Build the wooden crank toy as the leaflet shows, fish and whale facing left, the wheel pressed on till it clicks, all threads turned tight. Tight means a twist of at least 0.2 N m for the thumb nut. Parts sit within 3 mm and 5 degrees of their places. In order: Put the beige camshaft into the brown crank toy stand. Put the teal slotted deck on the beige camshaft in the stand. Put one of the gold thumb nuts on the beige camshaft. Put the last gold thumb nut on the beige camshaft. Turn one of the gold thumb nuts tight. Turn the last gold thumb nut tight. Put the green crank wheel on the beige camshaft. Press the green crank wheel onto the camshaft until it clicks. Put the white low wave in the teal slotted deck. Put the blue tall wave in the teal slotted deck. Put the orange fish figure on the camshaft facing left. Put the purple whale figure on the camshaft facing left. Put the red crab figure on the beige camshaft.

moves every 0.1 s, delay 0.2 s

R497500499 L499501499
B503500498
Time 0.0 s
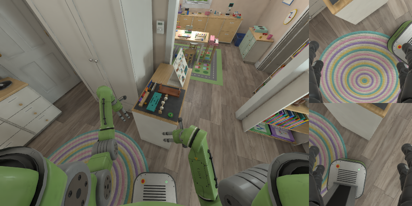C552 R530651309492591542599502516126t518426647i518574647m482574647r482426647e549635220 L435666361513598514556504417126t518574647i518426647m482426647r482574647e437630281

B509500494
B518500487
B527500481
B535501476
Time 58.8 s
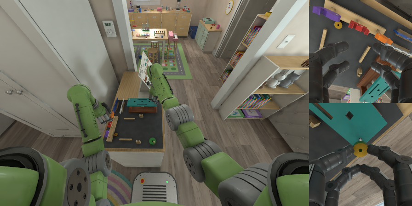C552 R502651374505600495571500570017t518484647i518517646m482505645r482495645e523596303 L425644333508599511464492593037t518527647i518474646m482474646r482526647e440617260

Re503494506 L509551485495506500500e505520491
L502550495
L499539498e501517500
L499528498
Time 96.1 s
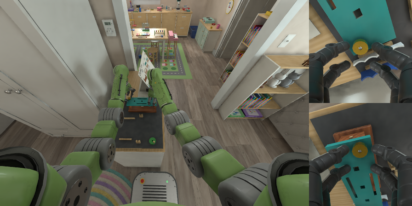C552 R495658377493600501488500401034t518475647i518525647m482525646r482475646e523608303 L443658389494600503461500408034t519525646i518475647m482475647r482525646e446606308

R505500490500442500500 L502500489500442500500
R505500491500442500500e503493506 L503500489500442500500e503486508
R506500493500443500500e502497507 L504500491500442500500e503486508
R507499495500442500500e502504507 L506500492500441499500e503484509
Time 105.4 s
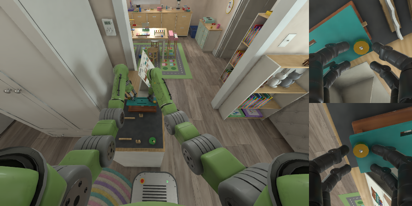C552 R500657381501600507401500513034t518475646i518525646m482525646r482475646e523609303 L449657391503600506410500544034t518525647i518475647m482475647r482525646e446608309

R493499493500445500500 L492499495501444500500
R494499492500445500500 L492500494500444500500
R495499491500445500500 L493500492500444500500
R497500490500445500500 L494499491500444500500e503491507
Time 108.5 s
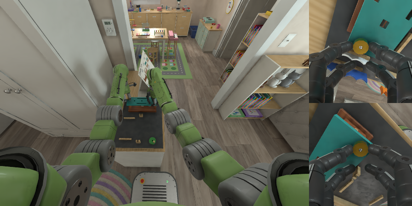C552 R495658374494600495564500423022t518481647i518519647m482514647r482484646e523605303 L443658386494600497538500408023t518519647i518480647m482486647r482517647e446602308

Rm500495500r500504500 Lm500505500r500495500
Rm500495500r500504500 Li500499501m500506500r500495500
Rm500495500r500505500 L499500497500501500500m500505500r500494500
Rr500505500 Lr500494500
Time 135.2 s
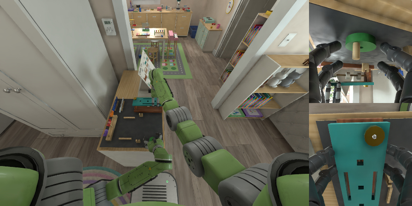C552 R501661380499600500498500400073t518455647i518544646m482544646r482455646e524603305 L494677312477571567405500468060t518537646i518462647m482462647r482538646e437642235

Lt500495500i500505500m500505500r500495500
Lt500495500i500505500m500505500r500495500
Lt500495500i500506500m500505500r500495500
Lt500495500m500505500r500495500
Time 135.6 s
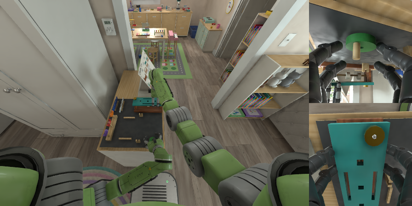C552 R500661380498600500498500400073t518455647i518544646m482544646r482455646e524603305 L494677311477571567405500468050t518531646i518464647m482468647r482532647e437642235

Ri501453486m501452486r501549485 Lt500495500i500506499m500505500r500495500
Ri501453486m501452486r501549485 Lt500495500i500506499m500505500r500495500
Ri501453486m501452486r501549485 Lt500501500i500501499m500505500r500495500
Ri501453485m501452485r501549485 Lt500501500m500505500r500495500
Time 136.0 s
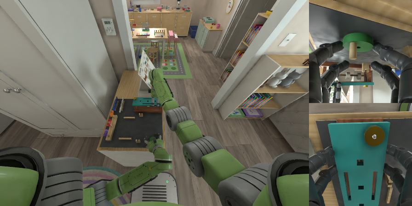C552 R500661380498600500498500400073t518455647i518544646m482544646r482455646e524603305 L494677311477571567405500468043t518525646i518466647m482474647r482526647e437642235

Ri501453485m501452485r501549485 Lm500505500r500495500
Ri501453486m501452486r501549485 Li500501500m500505500r500495500
Ri501453486m501452486r501549485 Li500501500m500505500r500495500
Ri501453486m501452486r501549485 Lm500505500r500495500
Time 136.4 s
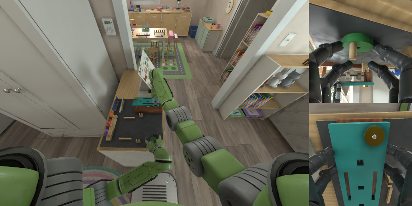C552 R501661380499600500498500400073t518455647i518544646m482544646r482455646e524603305 L494677311477571567405500468043t518525647i518466646m482480647r482520647e437642235

Ri501453485m501452485r501549485 Lm500505500r500495500
Ri501453485m501452485r501549485 Lm500505500r500495500
Ri501453486m501452486r501549485 Lm500505500r500495500
Ri501453486m501452486r501549485 Lm500505500r500495500
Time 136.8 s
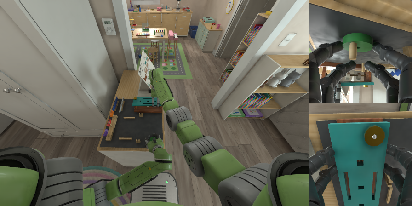C552 R501661380499600500498500400073t518455647i518544646m482544646r482455646e524603305 L494677311477571567405500468043t518525647i518466646m482486647r482514647e437642235

Ri501453486m501452486r501549485 Lm500506500r500495500
Ri501453485m501452485r501549485 Lm500506500r500495500
Ri501453485m501452485r501549485 Lt500499500i500502500m500502499r500499499
Ri502453486m502452486r501549485 Lt500486496i500520496m500517491r500483491
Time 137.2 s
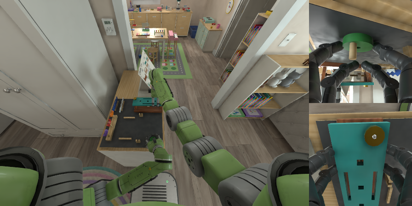C552 R501661380499600500498500400073t518455647i518544646m482544646r482455646e524603305 L494677311477571567405500468043t518525647i518466646m482491647r482509647e437642235

Ri502453486m502452486r502549485 Lt500475490i500536488m500531479r500469480
Ri502453486m502452486r502549485 L499499499t500468485i500546479m500539470r500461471
Ri502453485m502452485r502549485 L497492502499500499500t500470485
Ri502453485m502452485r502549485 L493485509499499497500t500472487i500542482m500535474r500465475
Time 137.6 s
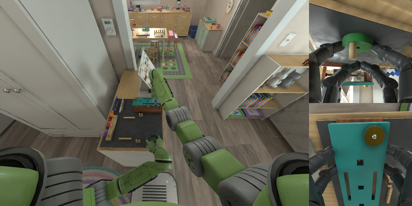C552 R500661380498600500498500400073t518455647i518544646m482544646r482455646e524603305 L494677311477571567405500468038t518522646i518468646m482495646r482505645e437642235

Ri502453486m502452486r502549485 L485485522499497492500t500479491i500534488m500528482r500472482
Ri502453486m502452486r502549485 L478487535498496487500t500486495i500524493m500520489r500480489
Ri502453486m502452486r502549485 L473488544497495484500t500485495i500525493
Ri502453485m502452485r502549485 L470488548496494482500t500482493i500530490m500525485r500476485
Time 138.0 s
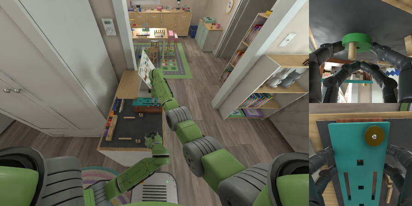C552 R500661380498600500498500400073t518455647i518544646m482544646r482455646e524603305 L491672317480573565406505466038t519522646i518468646m482495645r482505645e438641234

Ri502453486m502452486r502549485 L467486548495493480500t500478491i500534488m500529482r500472482
Ri502453486m502452486r502549485 L463484547494492477500t500475489i500538485m500532478r500468479
Ri502453486m502452486r502549485 L459482544491490473500t500472487i500541482m500535474r500465475e518498546
Ri502453485m502452485r502549485 L456481540488487471500t500469485i500545479m500538470r500462471e508493556
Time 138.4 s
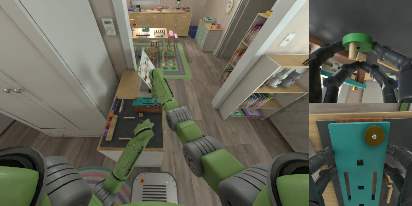C552 R501661380498600500498500400073t518455647i518544646m482544646r482455646e524603305 L480667336495581558414526457038t518522646i518468646m482495646r482505645e444641235

Ri502453486m502452486r502549485 L453479536485486468500e495487565
Ri502453486m502452486r502549485e503495506 L452480534483485466500t500473488i500541483m500535475r500465476e482478567
Ri502453485m502452485r502549485 L452487534480485467500t500476489i500537485m500532478r500469479
Ri502453485m502452485r502549485 L456498536478485468500t500481493i500529491m500525485r500476486
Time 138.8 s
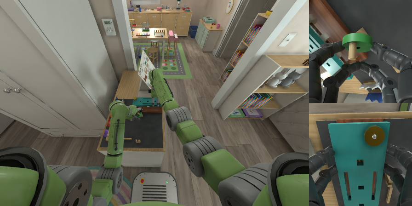C552 R500662380498600500498500400073t518455647i518544646m482544646r482455646e524603305 L462660354523587545440549436037t519522646i518468646m482495645r482505645e447639254

Ri502453486m502452486r502549485 L466516536479487471500t500482493
Ri502453486m502452486r502549485 L477533535481490476500t500478491i500534488m500529482r500472482
Ri502453486m502452486r502549485 L486538530484492482500t500475489i500538485m500532478r500468478
Ri502453485m502452485r502549485 L492534524487493486500t500472487i500542482m500535474r500465475
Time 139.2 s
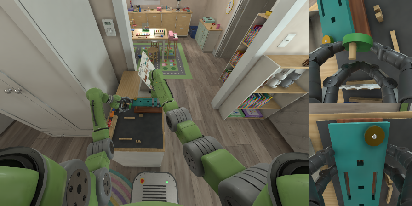C552 R501662380498600500498500400073t518455647i518544646m482544646r482455646e524604305 L445660370555579526479543412038t519522646i518468646m482495645r482505645e433627280

Ri502453485m502452485r502549485 L502524514492495492500t500470485i500545479m500538470r500462471
Ri502453485m502452485r502549485 L510514505496497496500m500538471
Ri502453485m502452485r502549485 L510508499
Ri502453486m502452486r502549485 Lt500473488i500542482m500536474r500465475
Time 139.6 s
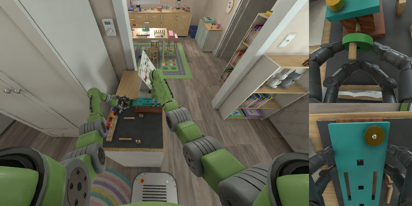C552 R501662380499600500498500400073t518455647i518544646m482544646r482455646e524604304 L442673381571569516496527404037t519522646i518468646m482495645r482505645e424616297

Ri502453486m502452486r502549485 Lt500479492i500534488m500528482r500472483
Ri502453486m502452486r502549485 Lt500486495i500524493m500520489r500481489
Ri502453486m502452486r502549485 Lt500487496i500522494m500519490r500482490
Ri502453486m502452486r502549485
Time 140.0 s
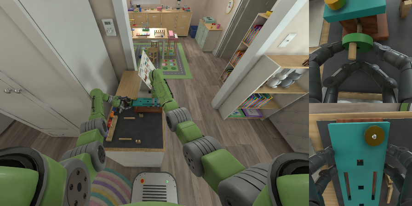C552 R501662380498600500498500400073t518455647i518544646m482544646r482455646e524604304 L444675381571568516497526403038t519522646i518468646m482495645r482505645e425617298

Ri502453486m502452486r502549485 L501499497
Ri502453486m502452486r502549485
Ri502453486m502452486r502549485
Ri502453486m502452486r502549485
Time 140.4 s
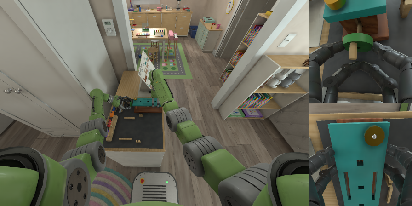C552 R501662380498600500498500400073t518455647i518544646m482544646r482455646e524604304 L444675381571568517497526403039t519523646i518468646m482495646r482505645e425617298

Ri502453486m502452486r502549485
Ri502453486m502452486r502549485
Ri502453486m502452486r502549485 L502500496
Ri502453486m502452486r502549485 L505500495
Ri502453485m502452485r502549485 L506500495
Ri502453486m502452486r502549485 L505499496
Ri502453486m502453486r502549485 L504499497
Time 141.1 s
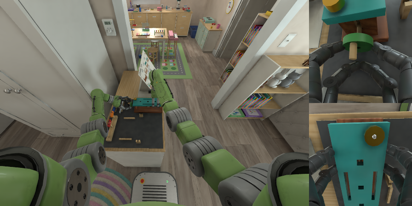C552 R501662380499600500498500400073t518455647i518544646m482544646r482455646e524604304 L446675381571569516497526403039t519523646i518468646m482495646r482505645e426618297

Ri502453486m502453486r502549485 L503500497
Ri502453486m502452486r502549485 L503499497
Ri502453486m502452486r502549485 L504499497
Ri503453485m503452485r502549485 L503499497
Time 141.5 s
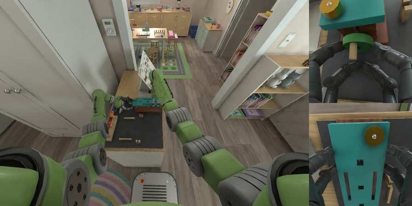C552 R501662380498600500498500400073t518455647i518544646m482544646r482455646e524604304 L448675381571569517497526403039t519523646i518468646m482495646r482505645e427618296

Ri503453485m503453485r503549484
Ri503453486m503453486r503549485
Ri503453486m503453486r503549485
Ri503453486m503452486r503549485
Ri503453486m503452486r503549485
Ri503453486m503452486r503549485
Ri503453485m503452485r503549484
Ri503453485m503452485r503549484
Ri503453486m503453486r503549485 L499499497
Ri503453486m503453485r503549485
Ri503453486m503452486r503549485
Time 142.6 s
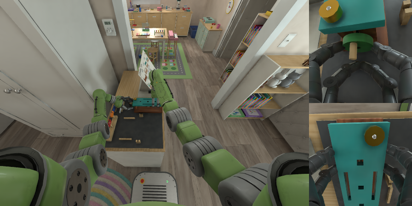C552 R501662380498600500498500400073t518455647i518544646m482544646r482455646e524604304 L449675381571569517497526403039t519523646i518468646m482495646r482505645e428619296

Ri503453486m503452486r503549485
Ri503453486m503452486r503549485
Ri503453485m503452485r503549484 L502499497
R499499497i503453485m503452485r503549484 L505499497
R498499496i503453485m503452485r503549485 L506499497
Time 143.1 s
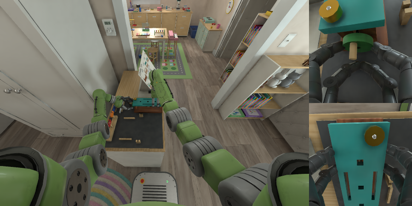C552 R501662380498600500498500400073t518455647i518544646m482544646r482455646e524604304 L449675381571569517497526403039t519523646i518468646m482495646r482505645e428619296

R497499496i503453485m503452485r503549485 L506500497
R496499497i503453486m503453486r503549485 L508500497t500482494i500527492m500523487r500477487
R495499497i503453486m503452486r503549485 L509500497t500479492i500531490m500527484r500473484
R495499496i503453485m503452485r503549485 L507500498t500476490i500535487m500531480r500470480
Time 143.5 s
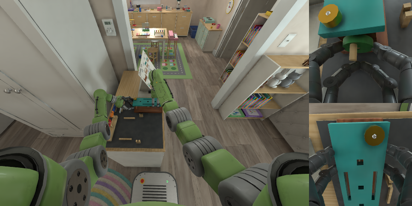C552 R501662380499600500498500400073t518455647i518544646m482544646r482455646e524604304 L451675381571569517498526404038t518523646i518468646m482495646r482505645e429620295

R494499496i503453485m503452485r503549485 L508501498t500473488i500539484m500534476r500466477
Ri503453485m503452485r503549485 L508501497t501471486i500542482m500537472r500463473
Lt501470485i500543481m500538471r500462471
R496499496 L505500497
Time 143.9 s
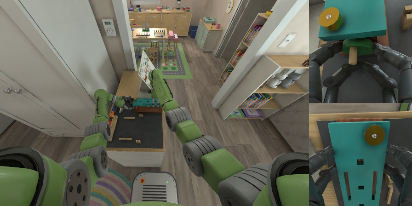C552 R501662380499600500498500400073t518455647i518544646m482544646r482455646e524604305 L452675381571569517498526403036t517522646i518469645m482495646r482505645e429620295

R497499496 L501500497
R499499496 L498500497
R500499496 L496500497
L496500497
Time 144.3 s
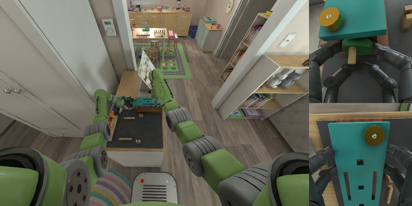C552 R501662380499600500498500400073t518455647i518544646m482544646r482455646e524604304 L451675381571568517498526403036t518521645i518469645m482495645r482505645e429620295

Lt500476490i500537486m500532478r500469479
Lt500482494i500528492m500524486r500476487
L499499497t500487496i500521495m500519490r500482491
hold
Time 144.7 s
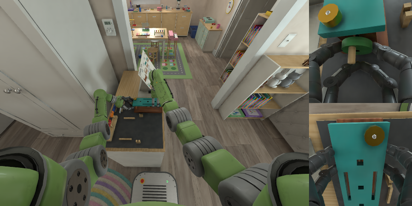C552 R501662380499600500498500400073t518455647i518544646m482544646r482455646e524604304 L450675381571568517497526403036t519521646i518469646m482495646r482505645e429619295

Lr500481490
hold
hold
L496499497
L492499497
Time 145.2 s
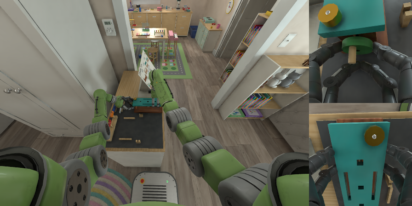C552 R501662380499600500498500400073t518455647i518544646m482544646r482455646e524604304 L450675381571569517497526403037t519522646i518469646m482495646r482505646e428619295

L491500498
L492500498
L493499497
L494499497
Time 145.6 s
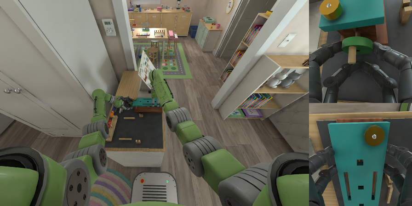C552 R501662380499600500498500400073t518455647i518544646m482544646r482455646e524604304 L447675381571568516497526403037t519522646i518469646m482495646r482505646e427619296

hold
L499499497
Li501521495
Li501521495
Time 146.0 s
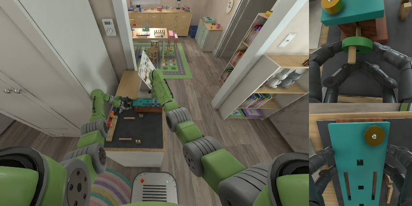C552 R501662380499600500498500400073t518455647i518544646m482544646r482455646e524604304 L446675381571568516497526403037t519522646i518469646m482495646r482505646e426618297

Li501521495
L502499497500500501500i502521495
L505499496500499502500i502521495
L506499496i502520494
L504499497i502520494
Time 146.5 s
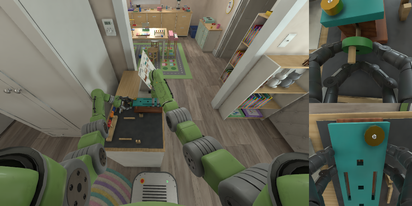C552 R501662380499600500498500400073t518455647i518544646m482544646r482455646e524604304 L446675381570569517497526403036t519522646i518469646m482495646r482505646e426618296

L503499498i502520494
L503500498i502520495
L504500498i502520495
L504500497i502520495
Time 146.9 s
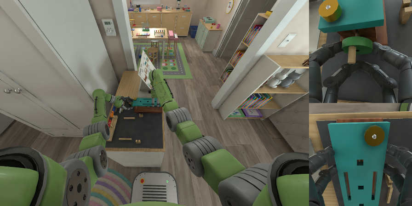C552 R501662380499600500498500400073t518455647i518544646m482544646r482455646e524604304 L448675380569570517498526403036t519522646i518470646m482495646r482505646e428619295

L503499497i502520495
L503499497i502520495
L502499497i502520495
L502500497i502520495
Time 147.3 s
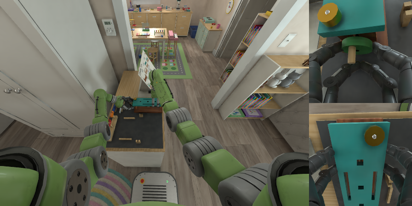C552 R501662380498600500498500400073t518455647i518544646m482544646r482455646e524604304 L450675380569570517498526403036t519522646i518470646m482495646r482505646e429620295

Li502520495
Li503520494
Li503520494
Li503520494
Lt500489496i502516496m500515492r500486492
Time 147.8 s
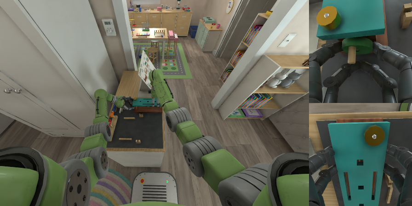C552 R501662380498600500498500400073t518455647i518544646m482544646r482455646e524604304 L451675380570570517498526403037t519522646i518469646m482495646r482505646e429620295

Lt500496499i501506499m500505498r500495498
Lt500501500i500501500m500499500r500501500
Lt500501500i500499500m500499500r500501500
Lt500502500m500499500r500501500
Lt500502500i500499500m500498500r500502500
Lt500505500i500496500m500493500r500507500
Lt500511500i500489500m500482500r500518500
Lt500514500i500482499m500472500r500527500
L499499498t500510500i500488500
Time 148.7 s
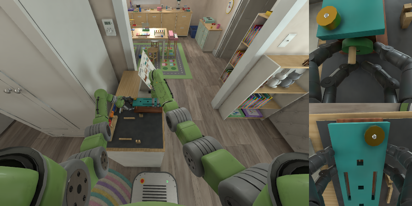C552 R501662380498600500498500400073t518455647i518544646m482544646r482455646e524604304 L451675380570570517498526403048t519528647i518464647m482489646r482511646e429620295

Lt500503500i500497500r500514500
Lt500498500i500503500
Li500505500
Li500505500
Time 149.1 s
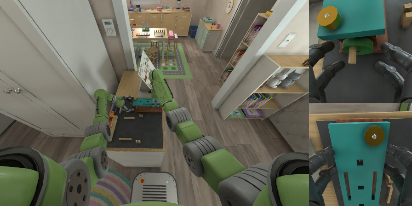C552 R501662380498600500498500400073t518455647i518544646m482544646r482455646e524604304 L451675380569570517498526403071t519539647i518451647m482464647r482535646e429620295

Li500505500
Li500505500
L497499497i500505500
L492499497i500505500
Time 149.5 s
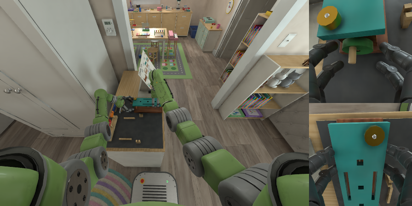C552 R501662380498600500498500400073t518455647i518544646m482544646r482455646e524604304 L451675380569570517498526403064t519537647i518457646m482463646r482536646e429620295

L487500498
L484500498
L483499498e492492512
L489499497
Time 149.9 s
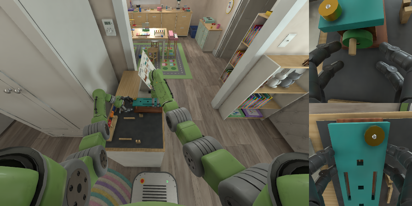C552 R501662380498600500498500400073t518455647i518544646m482544646r482455646e524604304 L447675381570570517498526403059t519537647i518462646m482463646r482536646e428619295

L496499497
hold
hold
L496499501t500497500i500503500m500503500r500497500
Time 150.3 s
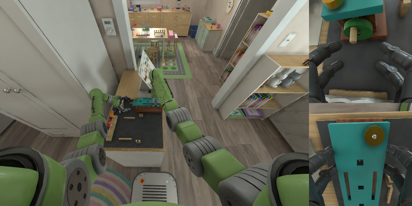C552 R501662380498600500498500400073t518455647i518544646m482544646r482455646e524604304 L444674381570570517498526403058t519537647i518463646m482463646r482536646e426618296

L492498505t500495500i500505500m500505500r500495500
L493498503t500495500i500505500
L496499499t500495500i500505500m500505500r500495500
L498500497t500495500i500505500m500505500r500495500
